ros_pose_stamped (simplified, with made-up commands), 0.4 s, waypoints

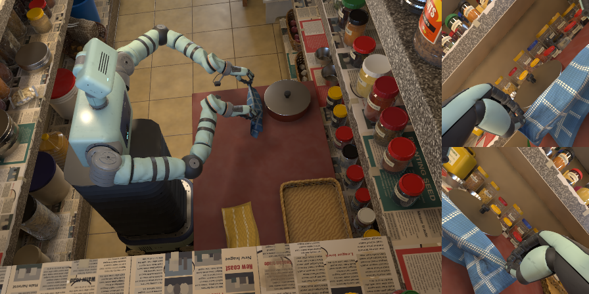R 582 97 908, 37 -1 -93, 93 -3 37, 0, tips 15 38 102, 17 49 105, 4 49 105. L 589 300 908, 37 -1 -93, -93 4 -37, 0, tips 15 -37 102, 17 -48 105, 4 -45 104. Base. Camera 557 -873 2270, -7 52 -85, 99 -4 -11
right_pose: {position: {x: 0.5815, y: 0.0975, z: 0.9079}, orientation: {x: 0.707, y: 0.683, z: 0.130, w: 0.134}}
right_gripper: {position: 0.0000}
right_thumb: {thumb_x: 0.0150, thumb_y: 0.0375, thumb_z: 0.1018}
right_index: {index_x: 0.0174, index_y: 0.0493, index_z: 0.1051}
right_middle: {middle_x: 0.0039, middle_y: 0.0493, middle_z: 0.1052}
left_pose: {position: {x: 0.5892, y: 0.3004, z: 0.9084}, orientation: {x: -0.680, y: 0.708, z: -0.136, w: 0.131}}
left_gripper: {position: 0.0000}
left_thumb: {thumb_x: 0.0146, thumb_y: -0.0373, thumb_z: 0.1017}
left_index: {index_x: 0.0173, index_y: -0.0481, index_z: 0.1047}
left_middle: {middle_x: 0.0036, middle_y: -0.0449, middle_z: 0.1037}
base: {forward: 0.0000, left: 0.0000, turn_left: 0.000}

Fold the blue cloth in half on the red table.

right_pose: {position: {x: 0.5139, y: 0.0995, z: 0.8641}, orientation: {x: 0.707, y: 0.685, z: 0.121, w: 0.127}}
right_thumb: {thumb_x: 0.0149, thumb_y: 0.0456, thumb_z: 0.0984}
right_index: {index_x: 0.0169, index_y: 0.0383, index_z: 0.1008}
right_middle: {middle_x: 0.0033, middle_y: 0.0443, middle_z: 0.1028}
left_pose: {position: {x: 0.5213, y: 0.3023, z: 0.8644}, orientation: {x: -0.681, y: 0.710, z: -0.127, w: 0.125}}
left_thumb: {thumb_x: 0.0148, thumb_y: -0.0453, thumb_z: 0.0980}
left_index: {index_x: 0.0170, index_y: -0.0384, index_z: 0.1005}
left_middle: {middle_x: 0.0033, middle_y: -0.0434, middle_z: 0.1025}
base: {forward: 0.0001, left: 0.0000, turn_left: 0.000}
